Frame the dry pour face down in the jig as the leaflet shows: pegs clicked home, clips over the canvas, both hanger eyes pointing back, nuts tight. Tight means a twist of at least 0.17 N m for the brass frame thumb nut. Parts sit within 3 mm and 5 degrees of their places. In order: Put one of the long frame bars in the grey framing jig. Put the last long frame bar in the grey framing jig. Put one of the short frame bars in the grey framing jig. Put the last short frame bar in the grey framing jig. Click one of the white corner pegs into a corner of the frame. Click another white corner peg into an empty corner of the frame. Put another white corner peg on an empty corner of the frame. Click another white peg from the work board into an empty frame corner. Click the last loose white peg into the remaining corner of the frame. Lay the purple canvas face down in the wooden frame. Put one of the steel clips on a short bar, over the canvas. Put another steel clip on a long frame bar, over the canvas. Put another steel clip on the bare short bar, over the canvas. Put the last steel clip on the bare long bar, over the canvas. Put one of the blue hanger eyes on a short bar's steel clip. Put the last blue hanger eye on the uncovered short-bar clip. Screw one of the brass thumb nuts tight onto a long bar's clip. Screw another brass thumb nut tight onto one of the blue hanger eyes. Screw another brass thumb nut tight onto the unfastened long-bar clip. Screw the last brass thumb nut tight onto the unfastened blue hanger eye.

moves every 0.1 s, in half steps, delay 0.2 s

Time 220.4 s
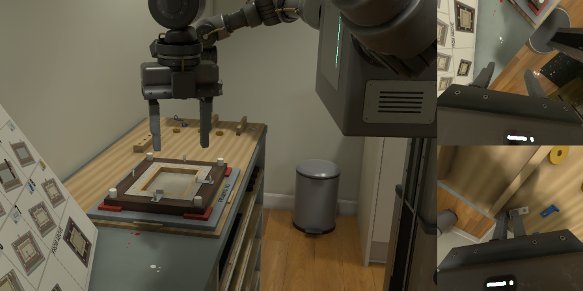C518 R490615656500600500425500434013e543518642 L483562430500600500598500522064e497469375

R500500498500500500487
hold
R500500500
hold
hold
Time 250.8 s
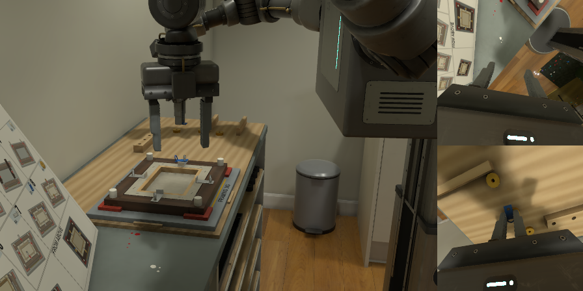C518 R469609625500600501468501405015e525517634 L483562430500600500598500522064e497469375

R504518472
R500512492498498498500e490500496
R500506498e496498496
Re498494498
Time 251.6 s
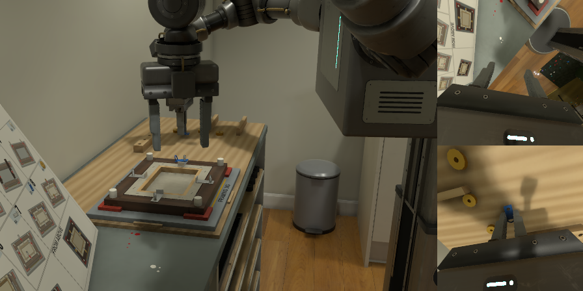C518 R471613612500600500479500402015e522518633 L483562430500600500598500522064e497469375

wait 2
R500504498498500502500
R500510500
R500514500496502502500
R500514500494502500510
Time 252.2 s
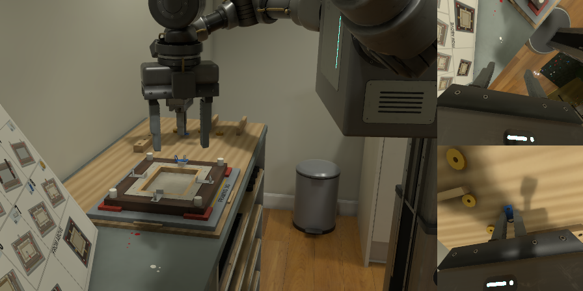C518 R471613611500600500479499402015e522518633 L483562430500600500598500522064e497469375

R500510500496500500509
hold
hold
hold
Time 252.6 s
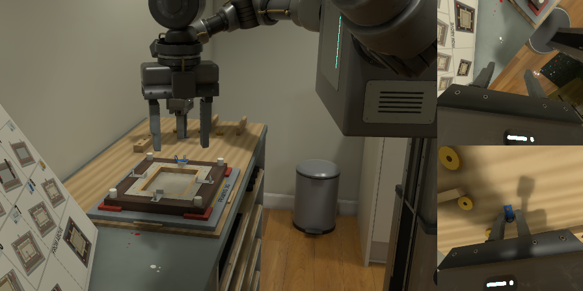C518 R471616612499600496479496402025e523520633 L483562430500600500598500522064e497469375

hold
R500482500500496500500
R500462500498488500489
R498452498496470498500
R500456498494446496500
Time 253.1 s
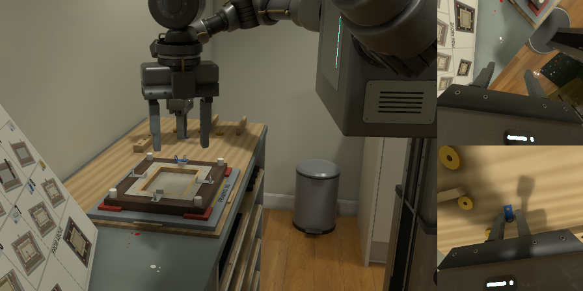C518 R471615612499600497480497402024e523520633 L483562430500600500598500522064e497469375

R498472500492420496500
R496488500488402496500
R494500500484392498500e472486482
R496502500480390500500
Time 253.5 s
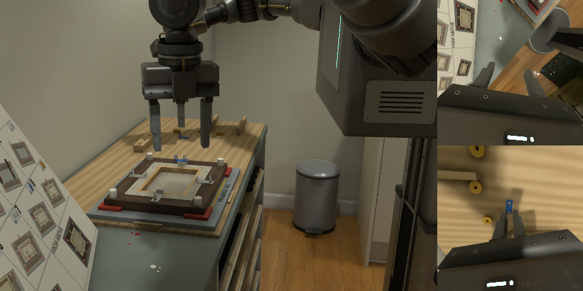C518 R471606612504600492524492403013e522515632 L483562430500600500598500522064e497469375

R496500500478390502500
R496500500478400504500
R496500500484424504500
R498500500488450504500
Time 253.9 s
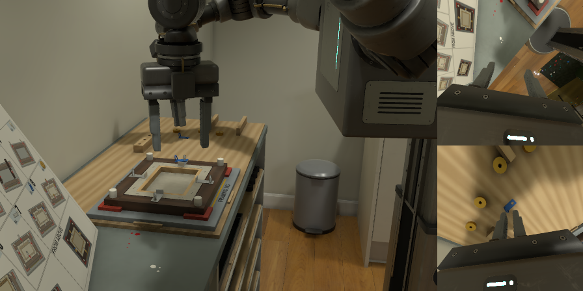C518 R470606611512598485579481441013e517513629 L483562430500600500598500522064e497469375

R500500500494474502500
hold
R502500500500498500500
hold
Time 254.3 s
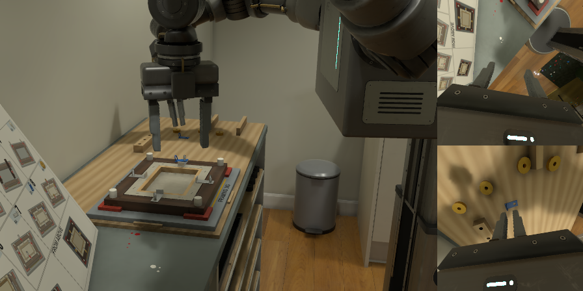C518 R470606612517597482596480479013e514513627 L483562430500600500598500522064e497469375

R500500500
hold
R500508500500502500500
R502524498
R502536498500504500500e496516496
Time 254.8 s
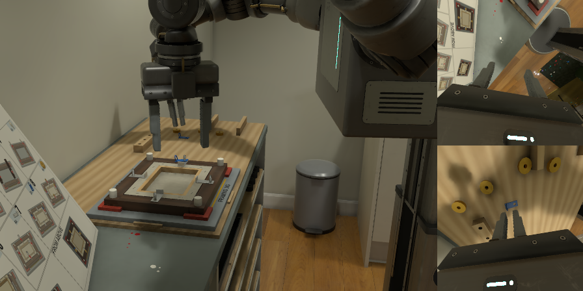C518 R470607611517597482596480480013e514513627 L483562430500600500598500522064e497469375

R500540500e492514494
R500530500e494512496
R500514500e498508498
hold
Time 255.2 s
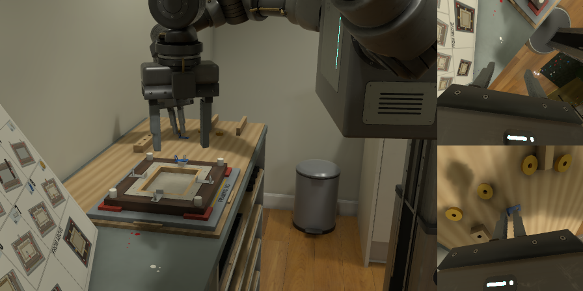C518 R470614611517597482595479478013e513515626 L483562430500600500598500522064e497469375

hold
R500500500500500500487
R500500500
hold
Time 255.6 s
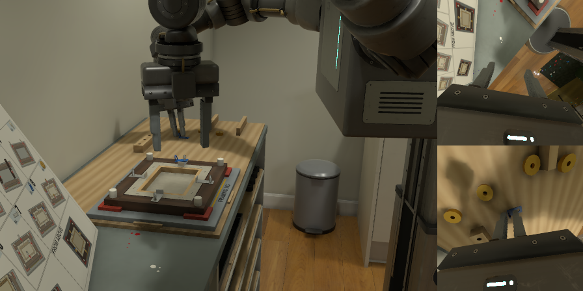C518 R470614611516597482595480478013e512516626 L483562430500600500598500522064e497469375

hold
hold
hold
R500484490
R498468478
